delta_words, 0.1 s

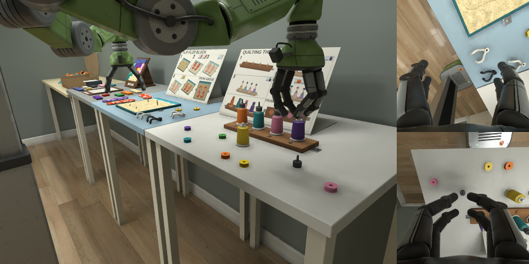R 211 151 573, -1 100 -1, -60 0 80, 16, tips 19 -16 146, 18 16 147, -18 16 147, -18 -16 147. L -312 161 1097, 0 100 0, 99 0 14, 126, tips 18 74 147, 18 -74 147, -18 -74 147, -18 74 147. Base. Camera 297, -2 32 95, 100 5 0

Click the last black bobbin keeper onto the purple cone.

R right 2 down 1 away 1 tipaway 0 open 1t500500500i500500500m500500499r500500500 L right 2 away 1 tipaway 0
